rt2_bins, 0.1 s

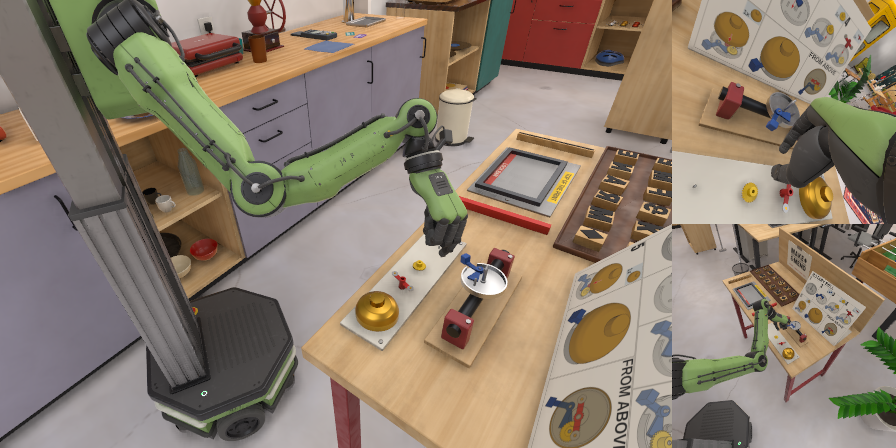R 475 -541 950, -13 -2 -99, 8 -100 0, 8, tips 14 30 124, 15 64 126, 6 43 69, -10 40 65. Base. Camera 123 -966 1416, 28 74 -61, 92 -39 -5

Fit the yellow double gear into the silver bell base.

0 124 133 124 127 132 135 232 128 128 128 128 128 128 128 128 128 128 128 128 128 128 128
